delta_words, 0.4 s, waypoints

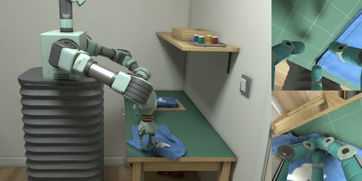R 80 639 1200, 7 100 1, -60 3 80, 0, tips 0 -5 147, 6 2 148, -8 6 146. L 54 593 1560, 0 100 0, 92 0 -40, 42, tips 0 29 147, 25 -15 146, -25 -15 147. Base. Camera 672, 1 28 96, 100 -3 0

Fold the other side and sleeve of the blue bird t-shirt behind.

R right 0 tipaway 0 open 37t500527481i465481469m529481475 L left 1 down 8 near 13 tipaway 0 close 1t500500500i500500500m500500500 B500500500
